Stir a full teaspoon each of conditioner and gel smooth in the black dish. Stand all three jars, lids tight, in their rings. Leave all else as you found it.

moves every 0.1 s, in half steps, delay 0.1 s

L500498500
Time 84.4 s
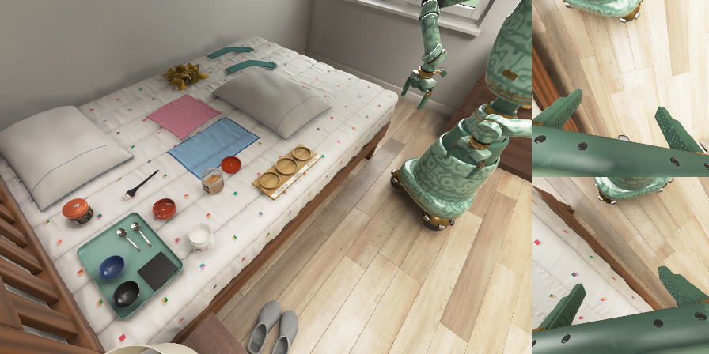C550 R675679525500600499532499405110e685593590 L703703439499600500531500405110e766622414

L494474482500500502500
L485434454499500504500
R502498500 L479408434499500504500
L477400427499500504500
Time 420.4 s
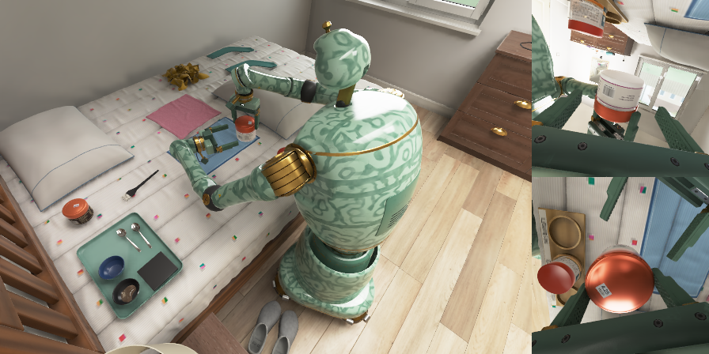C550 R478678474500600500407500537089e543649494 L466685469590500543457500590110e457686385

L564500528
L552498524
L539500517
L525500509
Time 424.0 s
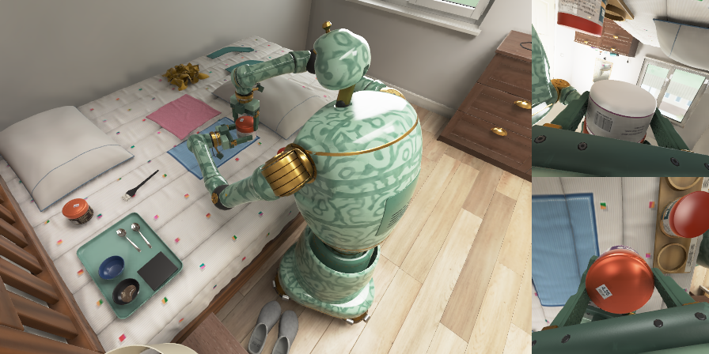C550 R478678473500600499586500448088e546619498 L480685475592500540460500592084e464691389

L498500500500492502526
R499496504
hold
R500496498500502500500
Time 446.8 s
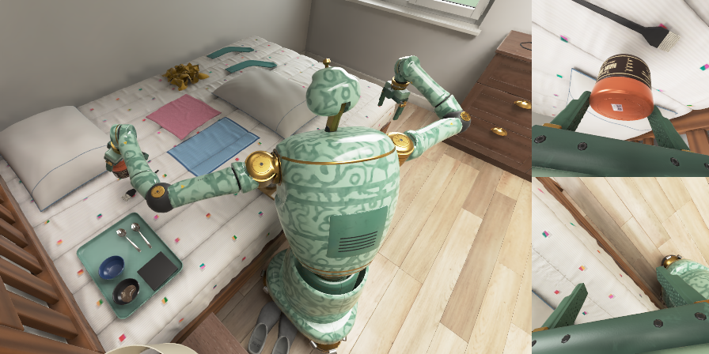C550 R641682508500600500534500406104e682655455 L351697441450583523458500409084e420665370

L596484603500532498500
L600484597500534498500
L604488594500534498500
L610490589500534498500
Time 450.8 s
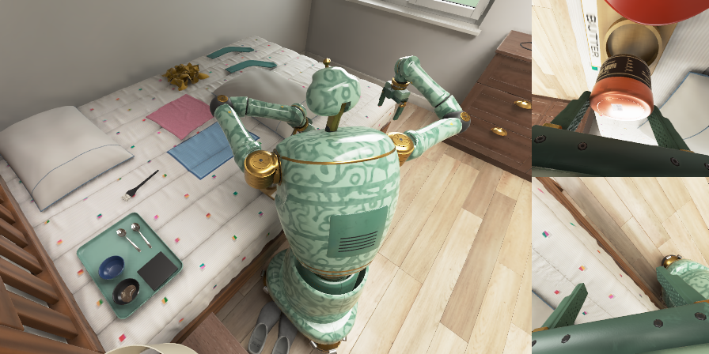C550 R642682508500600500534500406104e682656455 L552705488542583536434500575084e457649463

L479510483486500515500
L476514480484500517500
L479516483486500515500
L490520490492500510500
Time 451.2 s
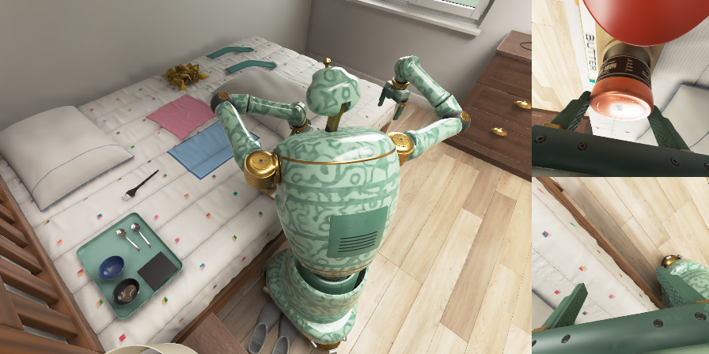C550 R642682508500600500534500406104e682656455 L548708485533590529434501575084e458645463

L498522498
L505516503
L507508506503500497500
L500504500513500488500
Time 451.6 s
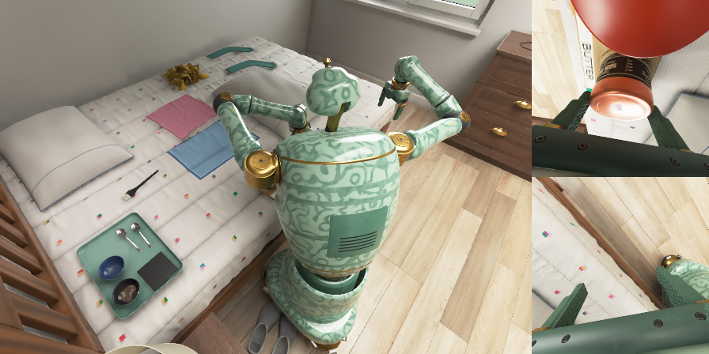C550 R642682508500600500534500406104e682656455 L548712485530592526434500575084e460646464

L491508492519500479500
L490512490516500481500
L493514492508500490500
hold
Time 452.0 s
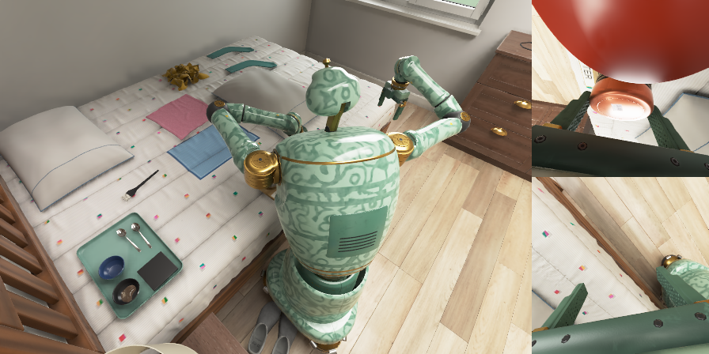C550 R641682508500600500534500406104e682656455 L546715485541584536434500575084e454654461

L499504496500500498500
hold
hold
L500504498498500500516
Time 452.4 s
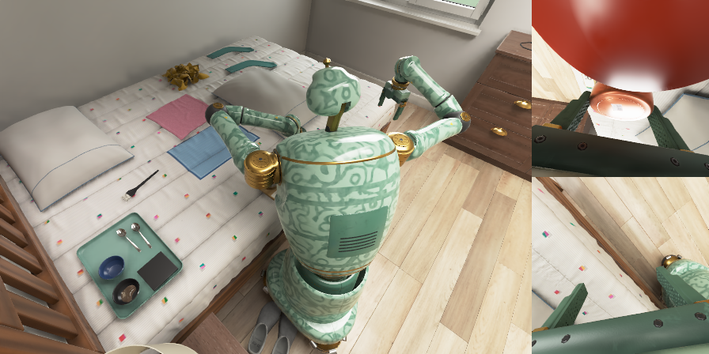C550 R642682508500600500534500406104e682656455 L546715484542583537434499575084e452656461

hold
hold
hold
hold
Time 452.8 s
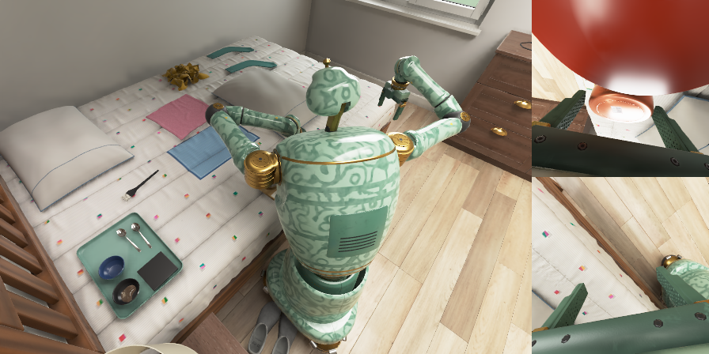C550 R642682508500600500534500406104e682656455 L546715484542583537434500575100e452656461

L492480490
L478454479
L468434470
L466430470e465440464
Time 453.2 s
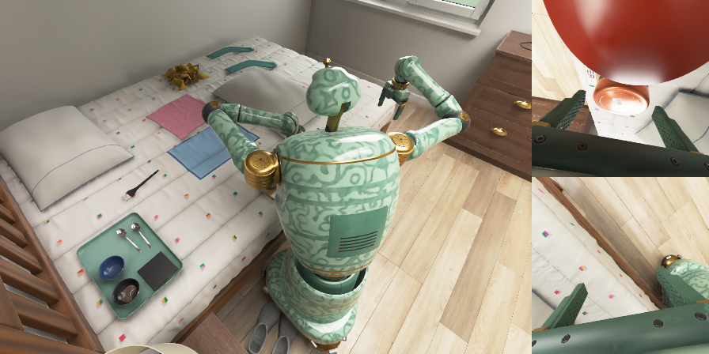C550 R641682508500600500534500406104e682656455 L542707481542583537434500575100e448650457

L468430470e468440460
L468430469e467442454
L466430468e466450450
L466430468
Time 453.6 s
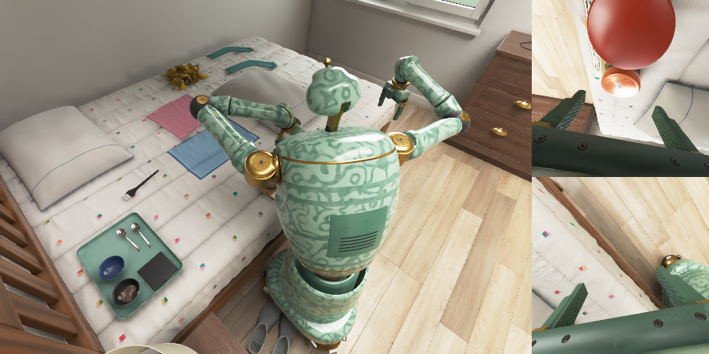C550 R642682508500600500534500406104e682656455 L536695475542583537434500575100e442641450

L474448476
L490476490
L498494498
hold
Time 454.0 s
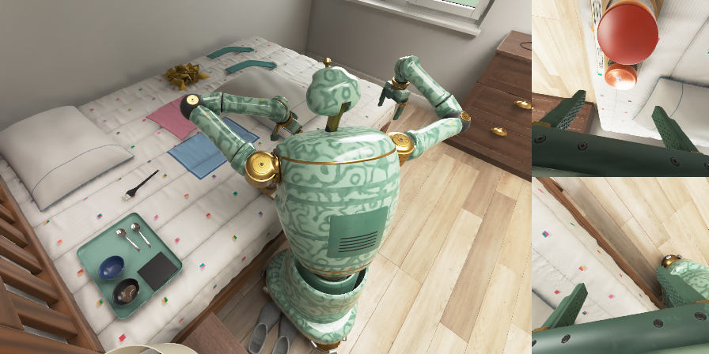C550 R642682508500600500534500406104e682656455 L532686471542583537434500575100e437634442

hold
L500498498
hold
hold
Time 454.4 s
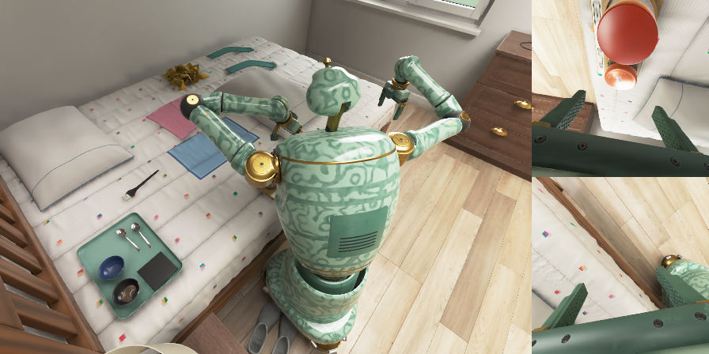C550 R642682508500600500534500406104e682656455 L532686471542583537434500575100e437634442

hold
hold
hold
hold
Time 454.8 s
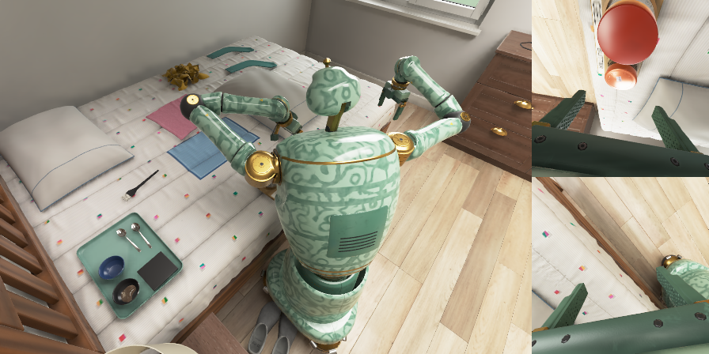C550 R642682508500600500534500406104e682656455 L532686471542583537434500575100e437634442

hold
hold
hold
hold
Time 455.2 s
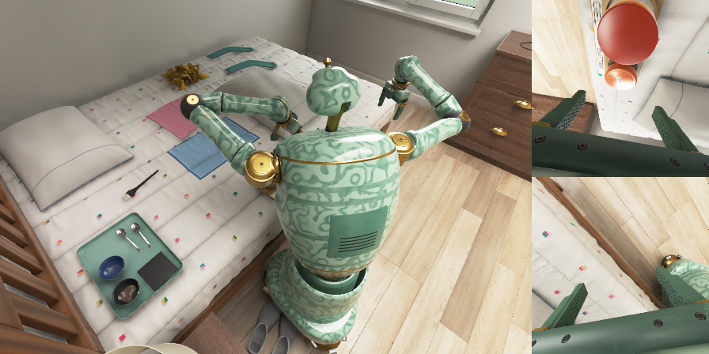C550 R642682508500600500534500406104e682656455 L532686471542583537434500575100e437634442

hold
hold
hold
hold
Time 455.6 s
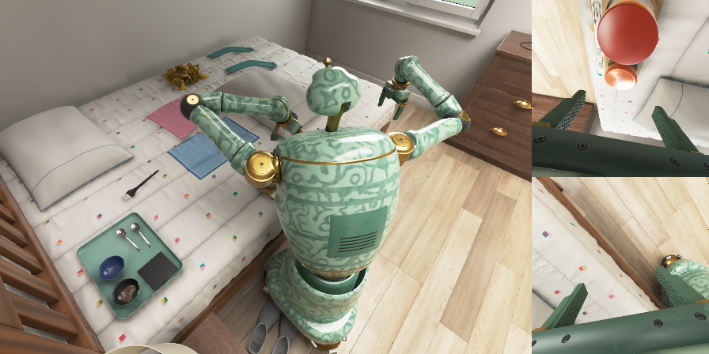C550 R642682508500600500534500406104e682656455 L532686471542583537434500575100e437634442

hold
hold
hold
hold
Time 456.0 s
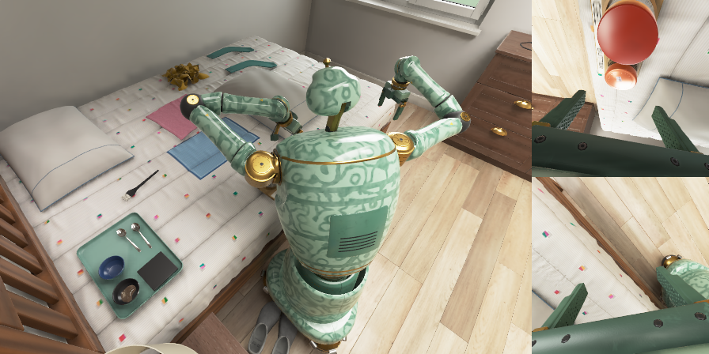C550 R642682508500600500534500406104e682656455 L532686471542583537434500575100e437634442

done
